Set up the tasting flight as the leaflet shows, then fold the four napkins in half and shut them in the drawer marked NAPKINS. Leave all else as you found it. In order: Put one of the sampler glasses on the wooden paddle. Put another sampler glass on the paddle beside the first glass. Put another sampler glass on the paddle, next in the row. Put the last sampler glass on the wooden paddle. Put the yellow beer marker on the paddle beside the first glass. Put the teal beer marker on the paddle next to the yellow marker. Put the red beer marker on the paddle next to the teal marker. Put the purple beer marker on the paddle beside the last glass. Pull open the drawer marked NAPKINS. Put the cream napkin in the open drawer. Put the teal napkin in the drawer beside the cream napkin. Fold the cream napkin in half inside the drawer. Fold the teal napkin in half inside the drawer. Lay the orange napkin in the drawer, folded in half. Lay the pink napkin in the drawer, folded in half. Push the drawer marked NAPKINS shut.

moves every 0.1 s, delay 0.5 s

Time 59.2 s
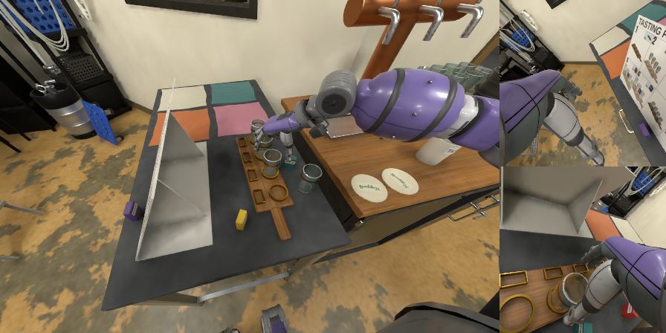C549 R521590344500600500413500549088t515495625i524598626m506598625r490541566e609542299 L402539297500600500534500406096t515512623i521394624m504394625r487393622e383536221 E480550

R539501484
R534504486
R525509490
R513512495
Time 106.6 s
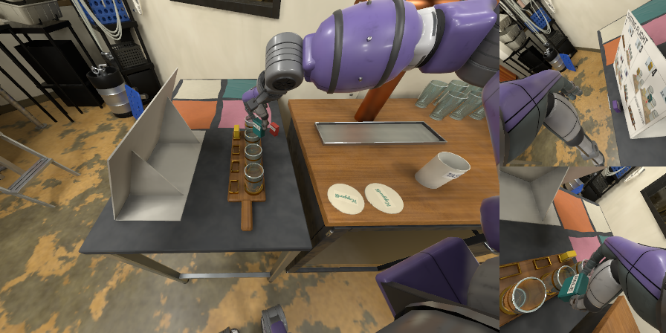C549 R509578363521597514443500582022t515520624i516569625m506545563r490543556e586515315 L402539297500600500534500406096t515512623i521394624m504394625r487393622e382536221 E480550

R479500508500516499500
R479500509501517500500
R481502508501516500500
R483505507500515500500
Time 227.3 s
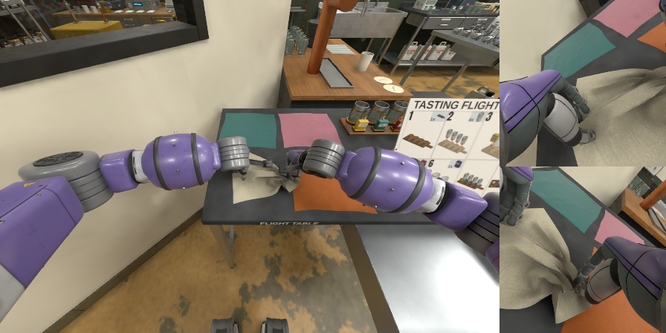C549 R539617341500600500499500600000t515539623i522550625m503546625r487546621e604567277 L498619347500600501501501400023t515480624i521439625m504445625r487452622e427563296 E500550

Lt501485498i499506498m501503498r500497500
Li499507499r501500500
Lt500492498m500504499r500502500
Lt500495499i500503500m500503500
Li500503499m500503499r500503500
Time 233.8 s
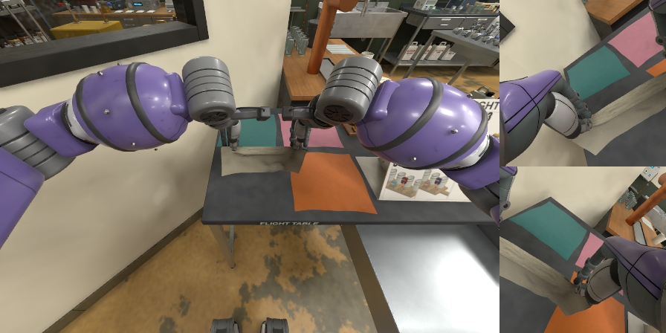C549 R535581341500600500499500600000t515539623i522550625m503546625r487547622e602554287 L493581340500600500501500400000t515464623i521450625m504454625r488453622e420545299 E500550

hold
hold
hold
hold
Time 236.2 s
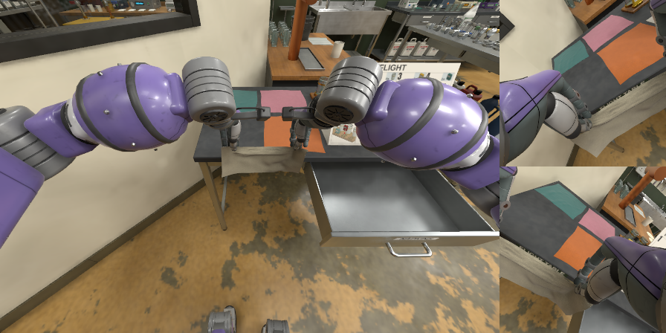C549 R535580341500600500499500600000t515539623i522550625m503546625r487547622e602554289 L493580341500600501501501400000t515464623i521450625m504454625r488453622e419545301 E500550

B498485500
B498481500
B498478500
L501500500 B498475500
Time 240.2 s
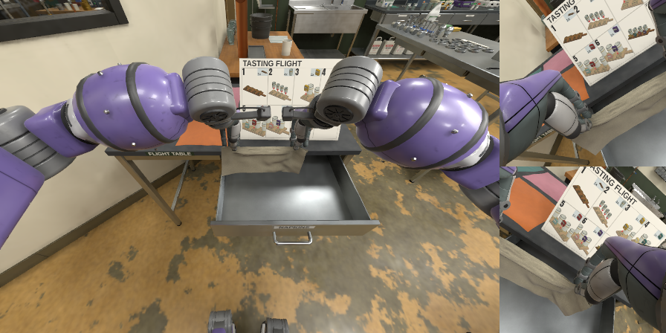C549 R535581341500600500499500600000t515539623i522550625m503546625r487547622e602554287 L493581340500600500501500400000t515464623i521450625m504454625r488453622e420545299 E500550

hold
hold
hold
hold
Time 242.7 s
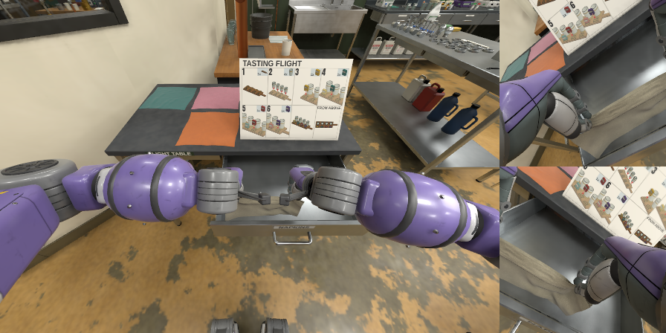C549 R536613319500600500499500600000t515539623i522550625m503546625r487547622e609568271 L494613318500600500501500400000t515464623i521450625m504454625r488453622e418564291 E500550

R500513516497500500500 L499513515497500500500
R500512515497500500500 L499512515497500500500
R500511515497500500500 L500512515497500500500
R500512515497500500500 L500512515497500499500
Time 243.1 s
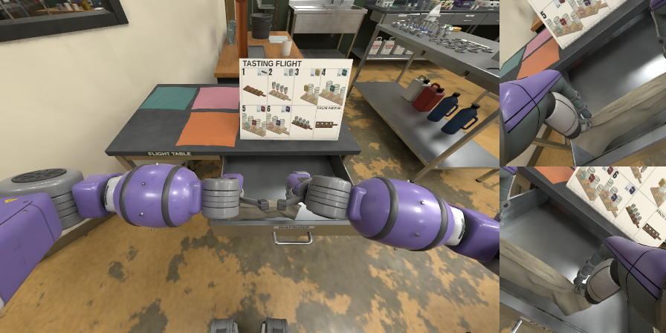C549 R536622321500600498499502600000t515539623i522550625m503546625r487547622e607570271 L494622321500600498501498400000t515464623i521450625m504454625r488453622e419567290 E500550

R500512515497500500500 L500512515497500499500
R500513515497500500500 L500512515497500500500
R500513515497500500500 L500512515497500500500
R500512514497500500500 L500512514497500500500
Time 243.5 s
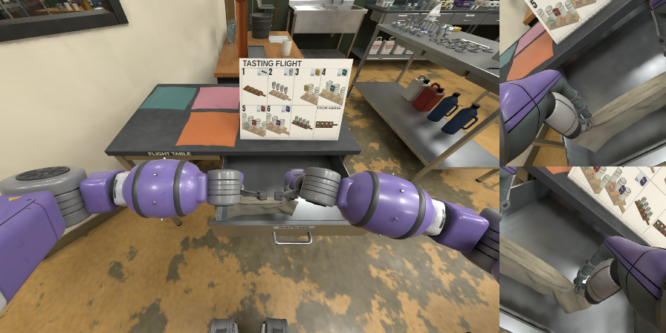C549 R536627327500600493499507600000t515540623i522550625m503546625r487547622e604572273 L494627327500600493501493400000t515464623i521450625m504454625r488453622e420567291 E500550

R500511514497500500500 L500512514497500500500
R499511514497500500500 L500512514497500500500
R500511514497500500500 L500511513497500500500
R500511512497500500500e492499508 L499511512497500500500e507499504
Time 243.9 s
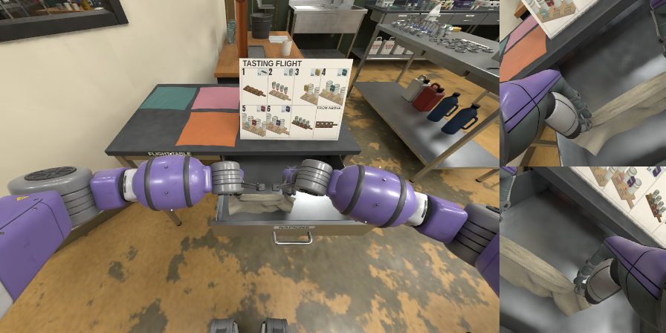C549 R536632332500599489499511599000t515540623i522550625m503546625r487547622e602573275 L494632332500599489501489401000t515464623i521450625m504454625r488453622e422567291 E500550

R500511512497500500500 L499511513497500500500e508499504
R500511513498500500500 L500511514497500500500e509500504
R500512513497500500500 L500511514497500499500e510502503
R500511513497500500500 L500511513497500499500e510502503
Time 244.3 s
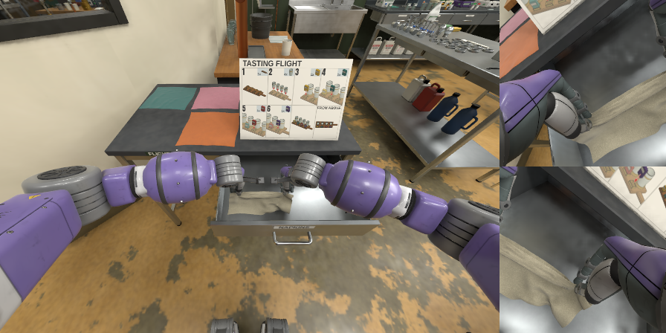C549 R536636338501599484499516599000t515540623i522550625m503546625r487547622e598574278 L494637338500599484501484401000t515464623i521450625m504454625r488453622e425568293 E500550

R500510513497500500500 L500511513498500500500
R500511513498500500500 L500511512498500500500
R500509513498500500500 L500509512498500500500
R500507511 L500507511498500500500
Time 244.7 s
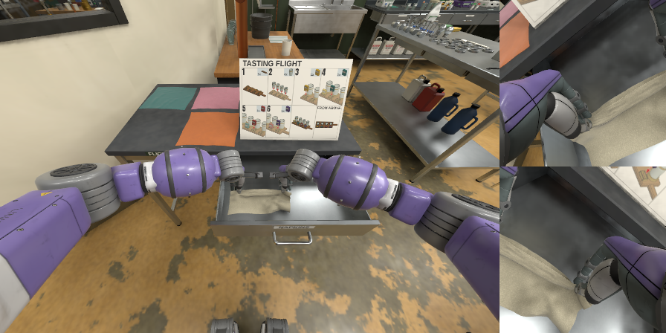C549 R536642344500598479499521598000t515540623i522550625m503546625r487547622e593574283 L493642344500598479501479402000t515464623i521450625m504454625r488453622e430568295 E500550

R500505510 L500505510
R500503507 L500503508
R499502505 L500501505
R500501503
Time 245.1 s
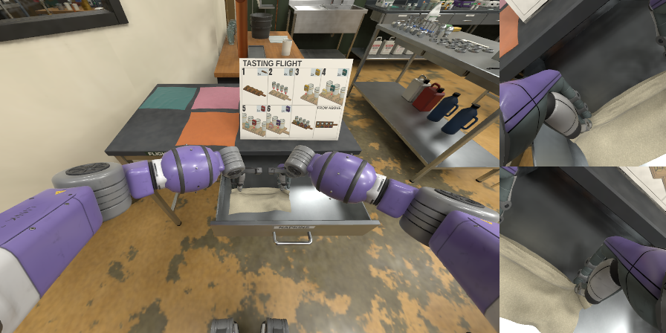C549 R536646349501597475499525597000t515540623i522550625m503546625r487547622e587575286 L493646349500597475501475403000t515463623i521450625m504454625r488453622e435569296 E500550

L500500501
hold
hold
hold
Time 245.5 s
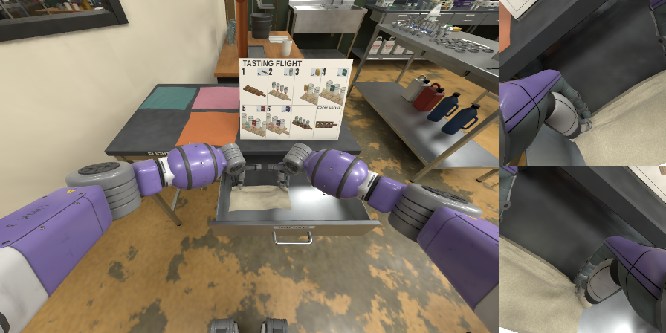C549 R536648353500597474499526597000t515540623i522550625m503546625r487547622e585575287 L493648352500596473501473404000t515463623i521450625m504454625r488453622e438570296 E500550

Rt504530485
Rt503521491i498488494m502497497r500506501 Lt500498499i500498500m500496500r499494501
Rt501501499i499505499m500512500r499517502 Lt500506501i500488501m500485501r499487501
Rt500486502i499516501m500518501r500518500 Lt500512501i500484501m500481501r499479500
Rt500482502i499518500m500520500 Li500484501m500486500r500484499
Rt500483502i500515500m501515500r501508498 Li500490500m500489500r501489499
Rt500493500i500506499m501507499r500506499 Lm500494499
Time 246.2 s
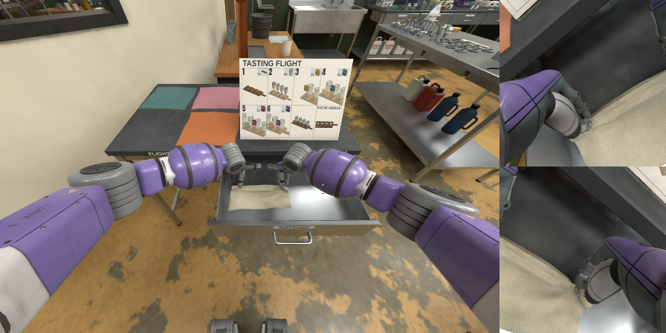C549 R536648353500597474499526597000t515540623i522550625m503546625r487547622e585575287 L493648353500596474501474404000t515463623i521450625m504454625r488453622e438570296 E500550

Rt500499500i500501500r500504500
hold
hold
hold
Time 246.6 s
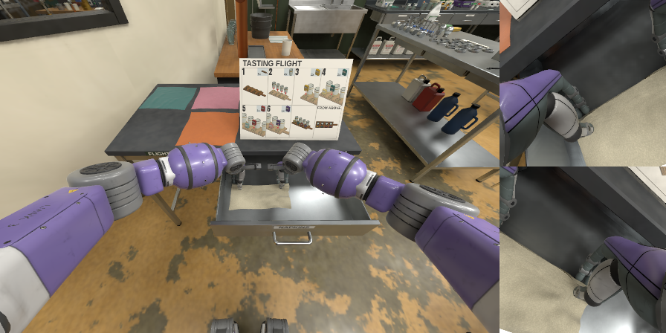C549 R536648353501597474499526597024t515527624i521567626m503565626r487565622e585575287 L493648353500596474501474404024t515474624i521434626m504436626r487433622e438570296 E500550

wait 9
R500497500t500494500i500505500m500506501r500506500 L500498500t499506500i500494500m500494500r500494500
R500495500t500492500i500508500m500508501r500508500 L500495500t499508500i500492500m500492500r500492500
R500492500i500507500m500507500 L500491500
R500490500 L500489500t500504500
R500488500 L500489500
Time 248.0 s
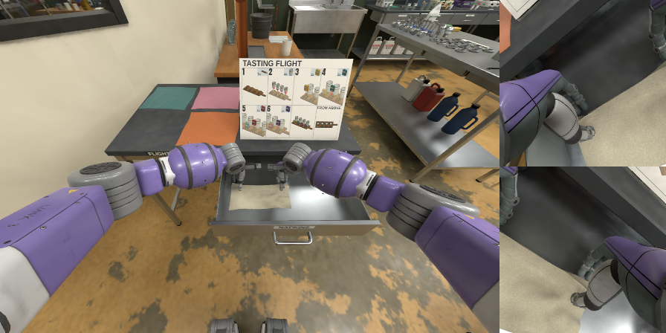C549 R536648353501597474499526597030t515524624i521570625m504570625r487570622e585575287 L493648353500596474501474404029t516475624i521431625m504431625r488430622e438570296 E500550

R500487500 L500488499
R500485498501500500500 L500486498501500500500
R500481496503500500500 L500481496503500500500
R500476492505500500500 L500475493506500500500e485488501
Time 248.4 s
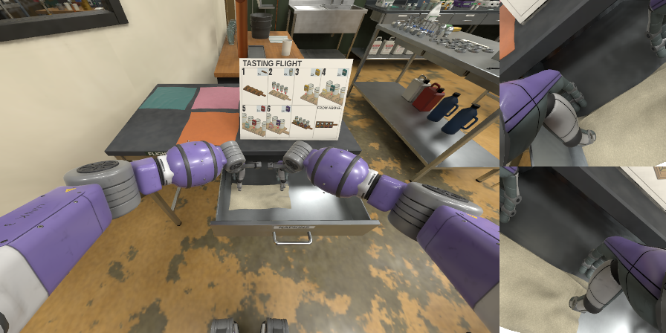C549 R536646353501597474499526597045t515517624i521577625m504577625r487578622e585575287 L493646353500597474501474403044t515483624i521423625m504423625r488423622e437569297 E500550

R500470490507500500500 L500469490507500500500
R500467489508500500500e519489493 L500467488508500500500
R500468489507500500500e518489494 L500468489508500500500
R500473491506500500500e513491495 L500474491506500500500
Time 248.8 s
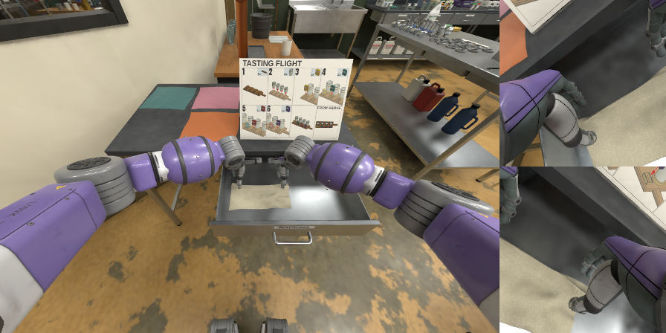C549 R536640353501597476499525597046t515517624i521577625m504578625r487578622e587573287 L493640352500597475501475403045t515483624i521423625m504423625r488422622e435567297 E500550

R500481493504500500500e509495496 L500481493504500500500
R500490496502500500500 L500489497
hold
hold
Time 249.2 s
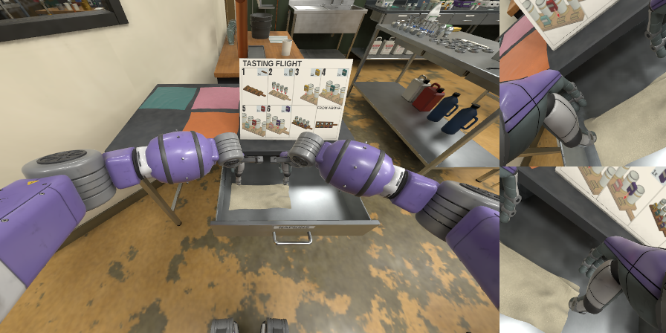C549 R536626349500599487499513599046t515517624i521577625m504578625r487578622e596569284 L493626348500599488501488401045t515483624i521423625m504423625r488422622e426561297 E500550

hold
R496493501501500500500 L496493500501500500500
R492484501502500500500 L491485500502500501500
R486474501503500500500 L485474501503500500500
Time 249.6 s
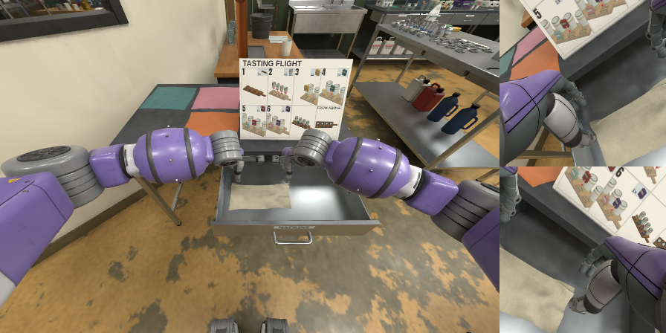C549 R536621347500600491499509600046t515517624i521577625m504578625r487578622e599567283 L493621347501600491501491400045t515483624i521423625m504423625r488422622e424560296 E500550

R482468501503500500500 L482468502503500500500
R482465502504500500500 L480465503504500500500
R482465502504500500500e490488514 L480466502504500500500e481480494
R485472502503500500500 L484472501503500500500
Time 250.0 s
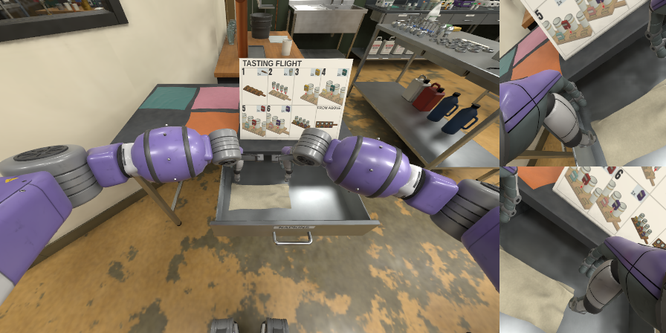C549 R535619347500600492499508600046t515517624i521577625m504578625r487578622e598567283 L492619347500600492501492400045t515483624i521423625m504423625r488422622e423559296 E500550

R489479502502500500500 L488479501
R494490501 L494490501
L498495501
hold
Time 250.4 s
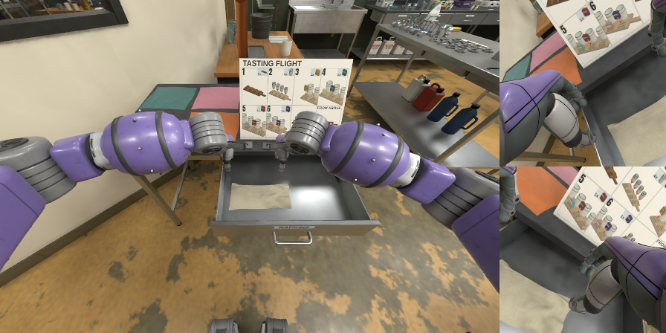C549 R528606348500600497499503600046t515517624i521577625m504578625r487578622e595565287 L485606348500600498501498400045t515483624i521423625m504423625r488422622e416554294 E500550

hold
L500500500501500500500
B500502500
B501505500
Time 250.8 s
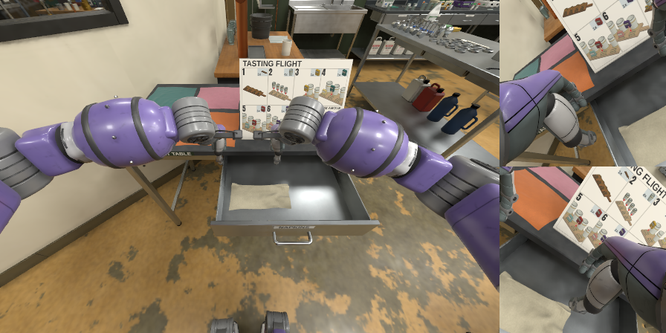C549 R524598349500600500499500600046t515517624i521577625m504578625r487578622e592562291 L481598348500600499501499400045t515483624i521423625m504423625r488422622e411549293 E500550

B501509500
R499500500 L499501500 B502512500
B502516500
B502519500
